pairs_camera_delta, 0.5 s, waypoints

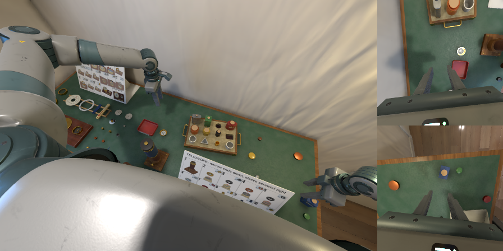R 533 291 641, 0 49 87, -57 71 -40, 50. L -168 -144 813, 0 49 87, -17 86 -49, 45. Base. Camera 813, 0 -49 -87

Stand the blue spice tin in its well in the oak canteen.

R: position x=+56 y=+51 z=-6 rotation rx=+0.0 ry=+2.4 rz=+3.6 | L: position x=+0 y=+0 z=+0 rotation rx=-0.2 ry=+0.5 rz=+0.7 | base forward=+0 left=+0 turn_left=+0.0
